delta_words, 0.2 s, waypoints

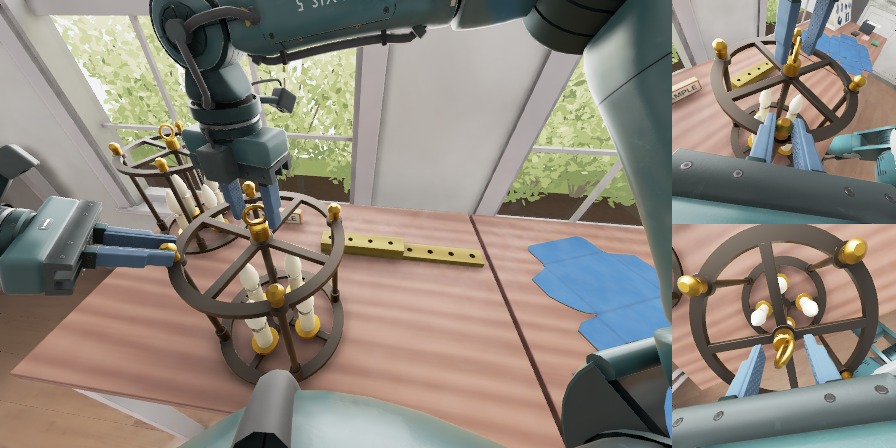R -114 221 276, 0 100 0, 94 0 -35, 48. L -230 244 228, 80 50 34, 39 1 -92, 20. Base. Camera 517, 0 66 75, 100 0 0

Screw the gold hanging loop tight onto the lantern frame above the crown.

R left 1 near 1 ccw 27 L right 0 tipaway 0 close 4 B500500500
